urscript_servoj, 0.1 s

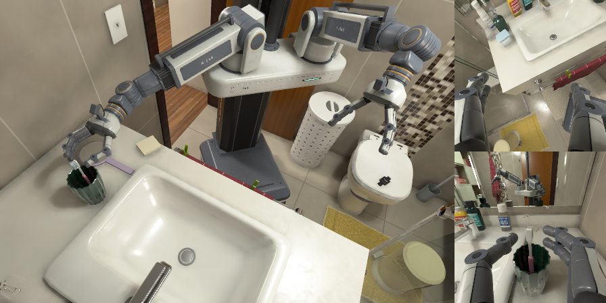R joints 71 76 19 99 -34 -16, 378 -722 1056, 79 -60 -12, -61 -79 0, 40, tips 0 -29 145, 12 28 146, -12 28 146. L joints -8 112 24 29 -81 24, 554 -21 1176, 39 -54 -75, -92 -30 -26, 126, tips 0 75 145, 12 -74 147, -12 -74 147. Torso joints 684. Camera 868 -515 1662, -55 24 -80, 29 95 9
servoj([1.2473, 1.3211, 0.019, 1.7357, -0.5975, -0.2773]) # right
rq_move(174) # right
set_thumb([0.000, -0.029, 0.145]) # right
set_index([0.012, 0.028, 0.146]) # right
set_middle([-0.012, 0.028, 0.146]) # right
servoj([-0.1404, 1.9507, 0.024, 0.5101, -1.4190, 0.4265]) # left
rq_move(0) # left
set_thumb([0.000, 0.075, 0.145]) # left
set_index([0.012, -0.074, 0.147]) # left
set_middle([-0.012, -0.074, 0.147]) # left
set_torso([0.684])

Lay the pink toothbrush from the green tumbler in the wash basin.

servoj([1.2433, 1.3195, 0.022, 1.7395, -0.5943, -0.2812]) # right
rq_move(186) # right
set_thumb([0.000, -0.024, 0.145]) # right
set_index([0.012, 0.023, 0.146]) # right
set_middle([-0.012, 0.023, 0.146]) # right
